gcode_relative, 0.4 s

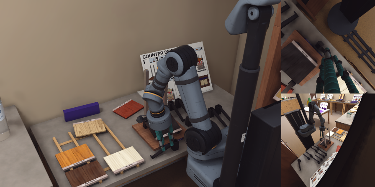R 342 138 60, 0 -24 -97, -100 0 0, 37. Base. Camera -569 798 1037, 73 -43 -53, -51 -86 0

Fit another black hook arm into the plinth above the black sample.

G91 G1 X0.1 Y-6.1 Z-24.3 A0.0 B-0.2 C-0.1 S14.3
